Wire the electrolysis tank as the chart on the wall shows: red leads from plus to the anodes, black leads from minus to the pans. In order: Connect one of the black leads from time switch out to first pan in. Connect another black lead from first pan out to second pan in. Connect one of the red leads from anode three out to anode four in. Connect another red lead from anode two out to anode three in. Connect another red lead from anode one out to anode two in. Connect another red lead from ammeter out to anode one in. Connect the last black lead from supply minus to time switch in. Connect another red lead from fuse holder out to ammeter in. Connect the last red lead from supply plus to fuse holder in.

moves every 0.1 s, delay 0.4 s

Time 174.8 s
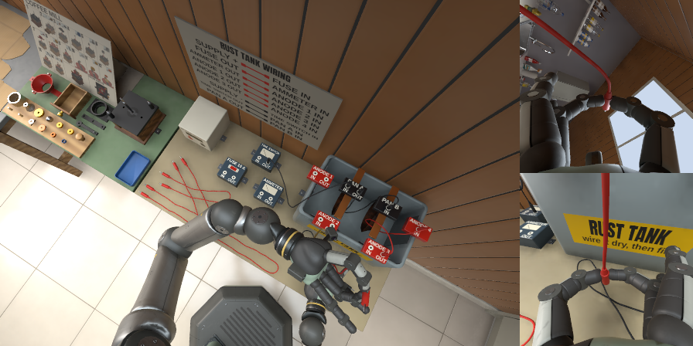C574 R553777250527544586596492474005t500486628i523587641m500509630r477583643e566736118 L545642238577466447505419558006t500514628i523423645m500490632r477415642e440722261

R496449512500502501500i500495502r500498501e499500522 L511496516488502513500
R499449518501505502500e495500532 L510496516488502512500
R501452521501508502500i500499500r500498501e491499543 L510497516488502512500
R504455525501509502500i500497501e489496551 L510497516488502512500
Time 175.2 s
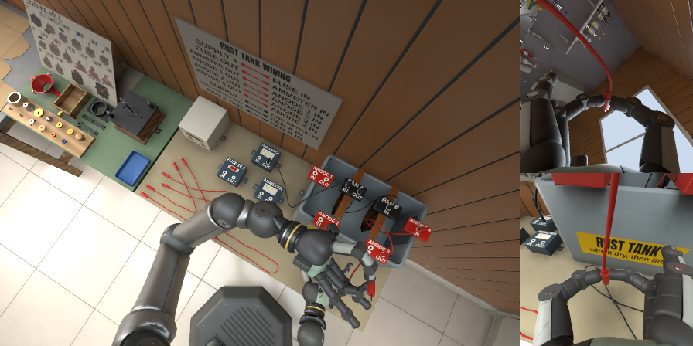C574 R550761250527544586596492474005t500486628i523584642m500509630r477582644e567735121 L548641243580469448517429568006t500514628i523423645m500490632r477415642e443718265

R506458529501509501500e490491555 L510497516487502512500
R510460533501509501500e491485558 L511496516487501512500
R511465534501509502500e492482553 L511496515488501512500
R511476530501508502500 L511496515487501512500
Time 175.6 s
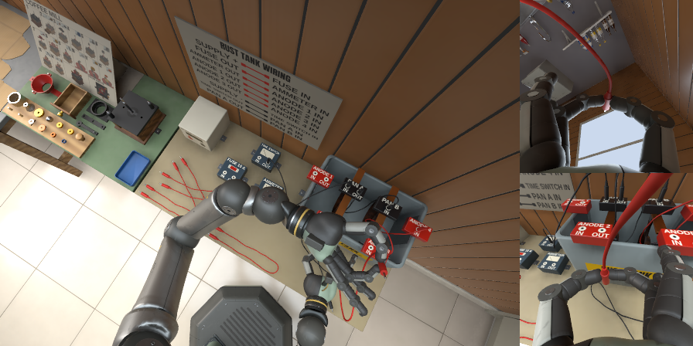C574 R550740258533544584594495466005t500486628i523581644m500509630r477581644e564734137 L553640251583475450531447579006t500514628i523423645m500490632r477415642e447713269

R508488521501506501500 L511496515487500512500
R505495510 L511496514488500512500
R502497502 L510495514487500512500
L511496514487500512500
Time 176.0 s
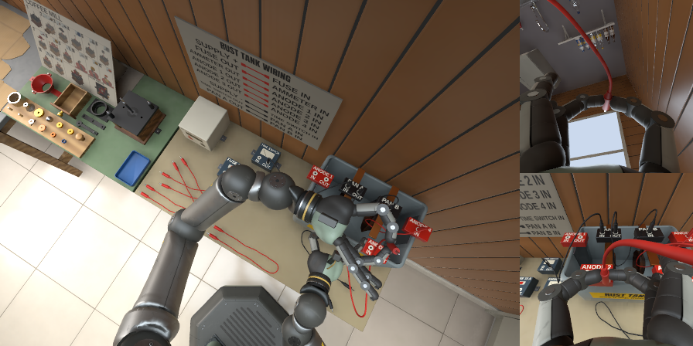C574 R554724273542544579589498454005t500486628i523578645m500509630r477580645e560728159 L558638259586480452541470586006t500514628i523423645m500490632r477415642e451708273

R499499498 L511496514487500511500
L511496516487499511500
L510497515487499510500
L508497512489499509500
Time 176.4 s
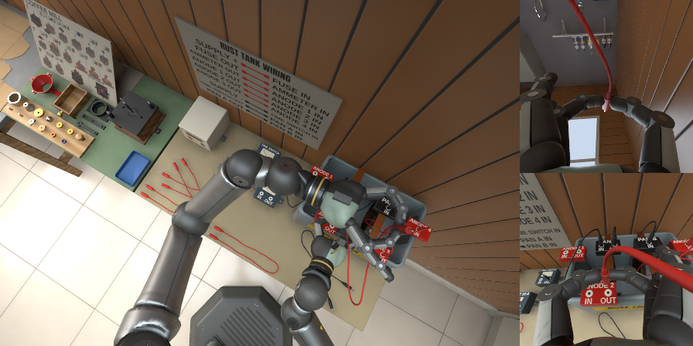C574 R556723278545544578587499450005t500486628i523578645m500509630r477580645e559727162 L563637266588486455545495589006t500514628i523423645m500490632r477415642e455701277

L506497507492499507500
L503498503
L501499500499500501500
L500499498
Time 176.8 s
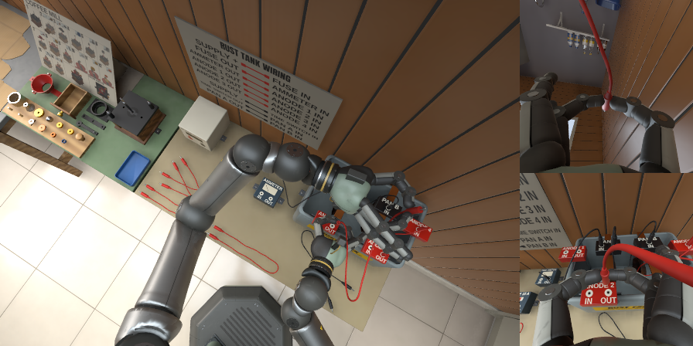C574 R556723278545544578587499450005t500486628i523578645m500509630r477580645e559727162 L567636274590491458543520588006t500514628i523423645m500490632r477415642e459696279

hold
hold
hold
hold
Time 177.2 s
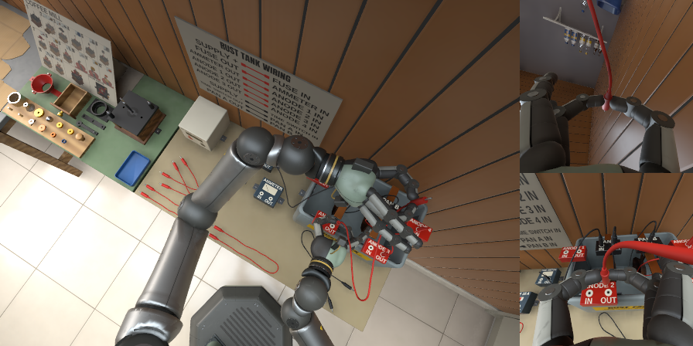C574 R556723278545544578587499450005t500486628i523578645m500509630r477580645e559727162 L569636276591493458542527587006t500514628i523423645m500490632r477415642e459694280

R500498497 L501498497
hold
hold
hold
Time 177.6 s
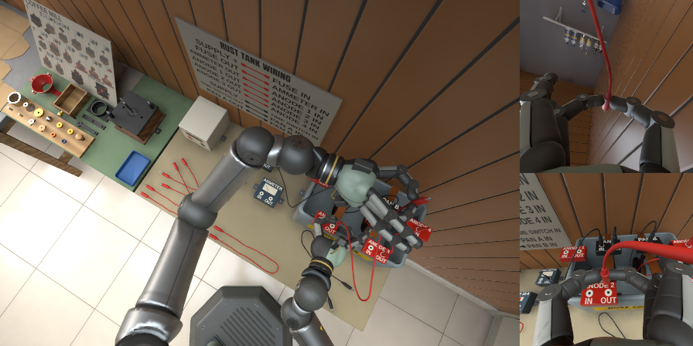C574 R556723278545544578587499450005t500486628i523578645m500509630r477580645e559727162 L569636276591493459542527587006t500514628i523423645m500490632r477415642e459694280

R500513498501500500500
R499526498t500516490i500501500m500475481
R499523498501500500500t500517488m500474479e494509487
R500512498t500518488m500472478
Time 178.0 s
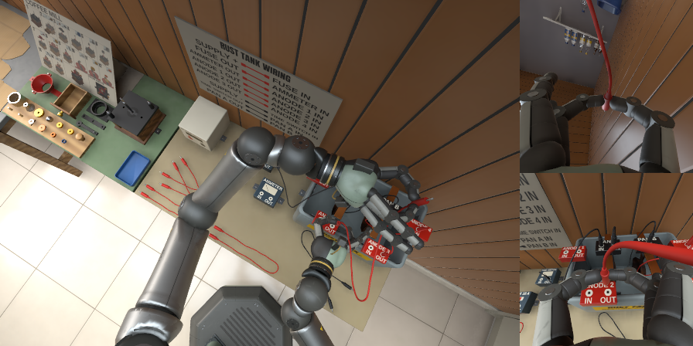C574 R556723278545544578587499450005t500486628i523578645m500509630r477580645e559727162 L569636276591493458542527587006t500514628i523423645m500490632r477415642e460694280

Ri500499500
hold
hold
hold
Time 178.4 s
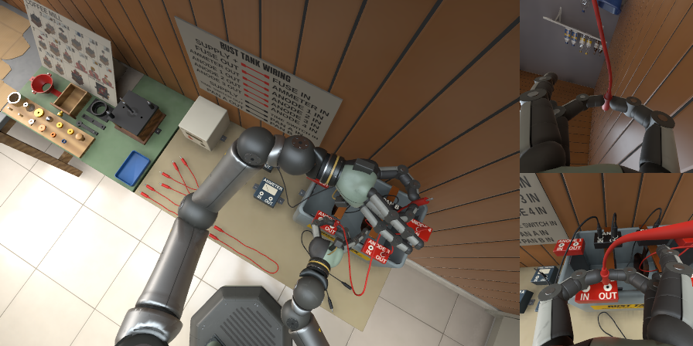C574 R556731278545543578587499450005t500486628i523579645m500509629r477580645e556730157 L569636276591493459542527587006t500514628i523423645m500490632r477415642e460694280

R500501498499500501500
R501503498
R500505499
R500506499
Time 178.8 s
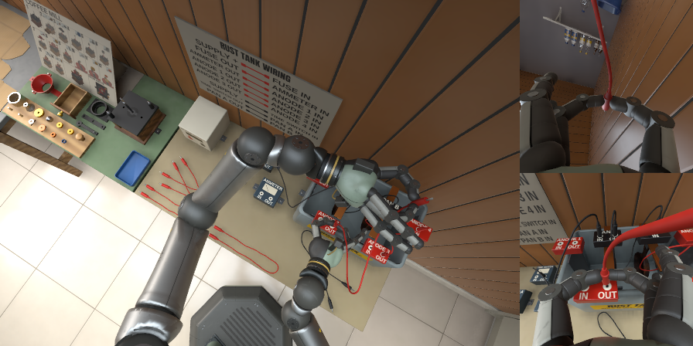C574 R556732278545543578587499450005t500486628i523577645m500509629r477580645e556731156 L569636276591493459542527587006t500514628i523423645m500490632r477415642e460694280

R499504498
hold
hold
R500500499
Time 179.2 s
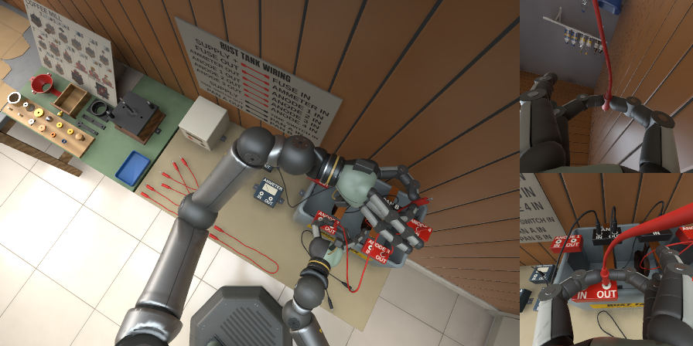C574 R556734278545544578587500450005t500486628i523577645m500509629r477580645e555731156 L569636276591493459542527587006t500514628i523423645m500490632r477415642e460694280

hold
hold
R500502498
R500504498499500500500
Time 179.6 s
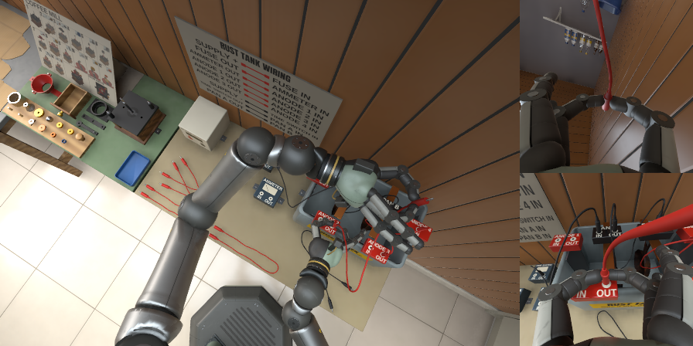C574 R557735278545544578587500450005t500486628i523577645m500509629r477580645e555731155 L569636276591493459542527587006t500514628i523423645m500490632r477415642e460694280

R500506498
R500508498
R500508498
R501509498
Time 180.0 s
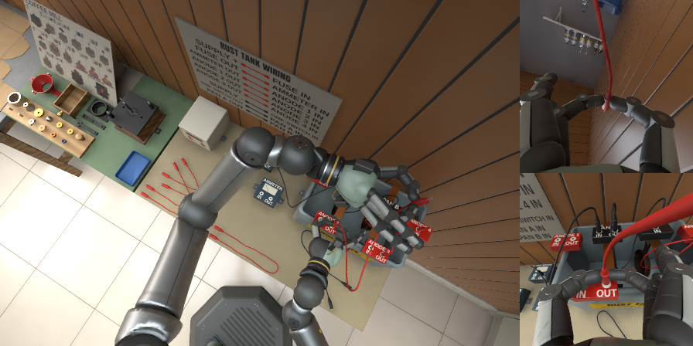C574 R557735278545544578587499450005t500486628i523577645m500509629r477580645e555732155 L569636276591493459542527587006t500514628i523423645m500490632r477415642e460694280

hold
hold
R501508499
hold
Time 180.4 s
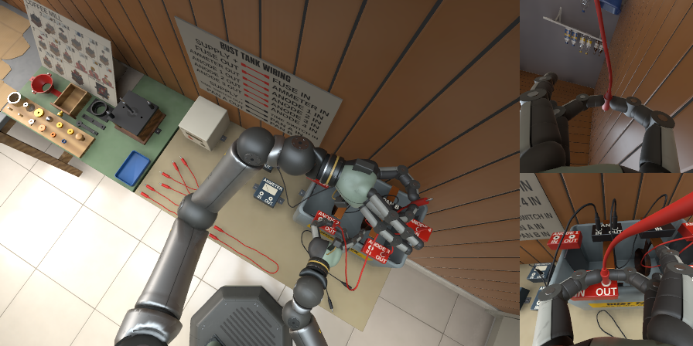C574 R557737278545544578587499451005t500486628i523577645m500509629r477580645e555732154 L569636275591493459542526587006t500514628i523423645m500490632r477415642e460694280

R500505497
R499505496
R499505497
R499505498
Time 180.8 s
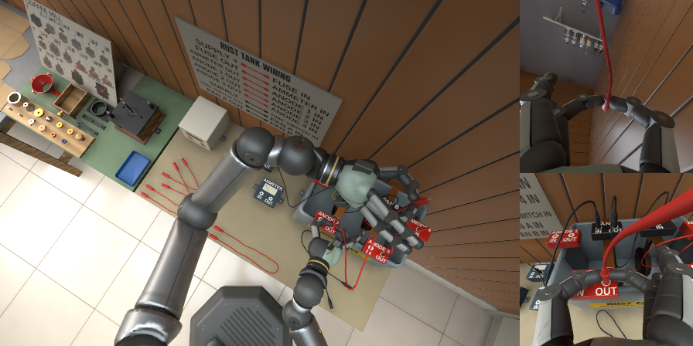C574 R557738278545545578587499451004t500487628i523577645m500509629r477580645e554732154 L569636276591493459542527587006t500514628i523423645m500490632r477415642e460694280

R500505497
R502505497
hold
R501505497
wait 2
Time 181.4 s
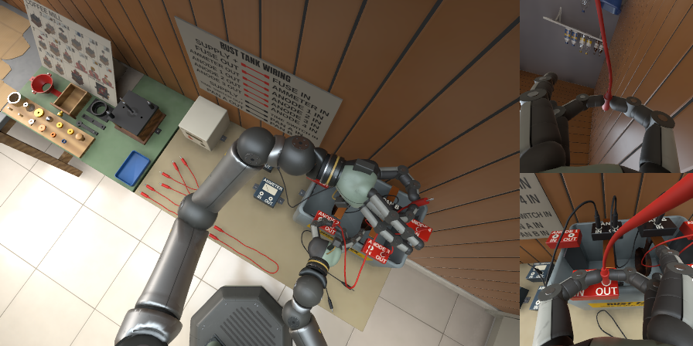C574 R557738278544544578587499451005t500486628i523577645m500509629r477580645e554732154 L569636275591493458542527587006t500514628i523423645m500490632r477415642e460694280

R500502498
R500500498t500513492m500478484e503498503
R500500498t500505498m500491496
Rt500499500m500499500
R499500498500500499500m500499500
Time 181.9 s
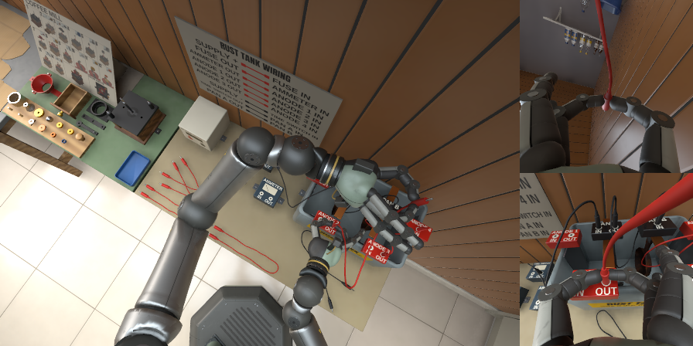C574 R557737278545545578587499451005t500486628i523577645m500509629r477580645e554732154 L569636276591493459542527587006t500514628i523423645m500490632r477415642e460694280

Rt500499499m500500499
R500500499m500500499
Rt500498499m500502499
Rt500493500i500508496m500508500r500508496
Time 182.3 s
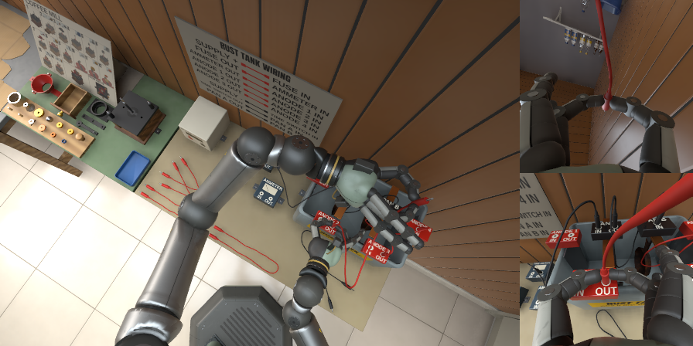C574 R556737278545545577587499450008t500484628i523577645m500510630r477580645e555732155 L569636276591493458542527587006t500514628i523423645m500490632r477415642e460694280

Rt500492501i500514492m500510500r500513492
Rt500494501i500514492m500508501r500513492
Rt500499501i500516490m500503501r500511493 Lm500508496
Rt500502501i500512491r500511491
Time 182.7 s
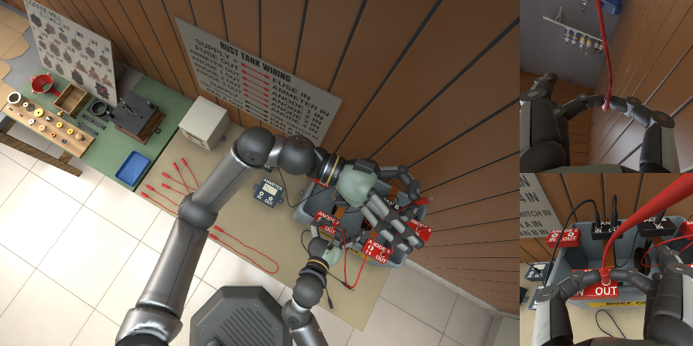C574 R556738278545545577587498450012t500482628i523578645m500513630r477581644e555732155 L569636276591493459542527587006t500514628i523423645m500490632r477415642e460694280

Ri500510493r500509493
Rr500507494
hold
Ri500501499
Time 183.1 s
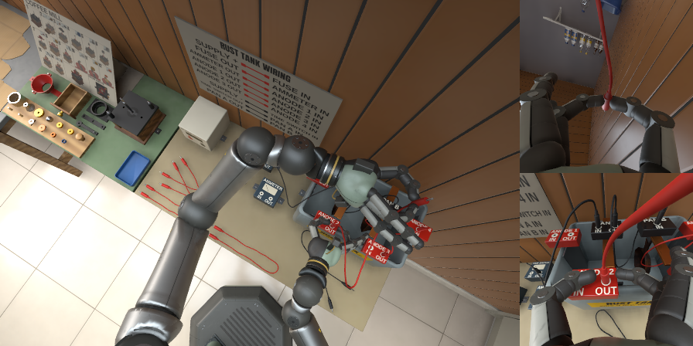C574 R557738278545545577587498450024t500478629i523597634m500520631r477596635e555732155 L569636276591493459542527587006t500514628i523423645m500490632r477415642e460694280

Rr500503497
R499498498r500503497 L499499496
R497497494 L497498490498500501500
R494495488 L495497484495499503500
R491492482 L493498479491499507500
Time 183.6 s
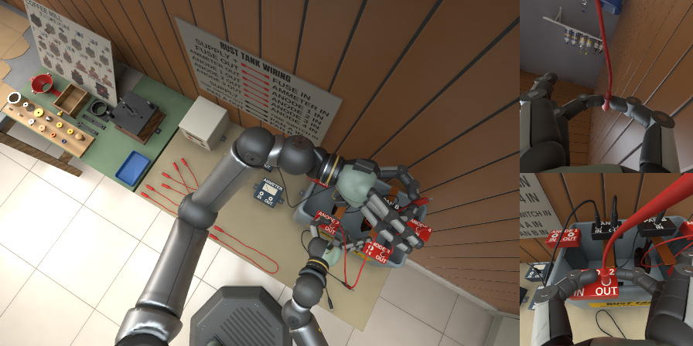C574 R557738278545545577587498450022t500479629i523602630m500519631r477600631e555732155 L569636276591493459542527587006t500514628i523423645m500490632r477415642e460694280

R490489478 L492499476487499510500e504505497
R497488471498499496500e515495497 L492501475485498511500t500493495i500499500m500510495e505505496
R506491466495497492500 L493502477485498511500t500492495m500512494
R514499467493495488500e515501480 L495505477485498511500t500491494m500514492e498502499
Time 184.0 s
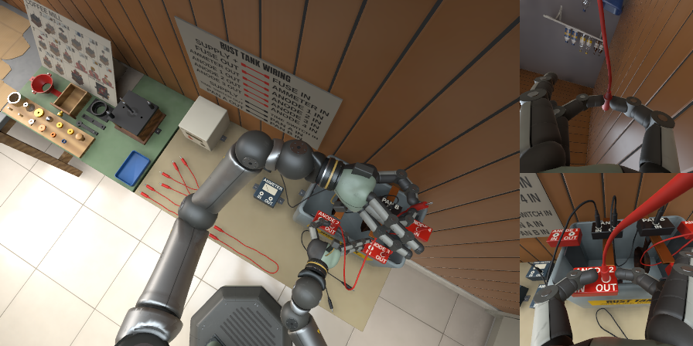C574 R555736275545545577587498451022t500479629i523601631m500519631r477600631e556732154 L568635272591494460540532586006t500514628i523423645m500490632r477415642e459696279

R518508470492494486500e505509470 L495508477485498511500t500490493m500516491e490500502
R519513472491494484500e505510465 L495510478485497510500t500489492m500517489e490501502
R519514474491494484500 L496511481486497510500t500488492m500519488
R520516476491493484500 L498514482485497510500
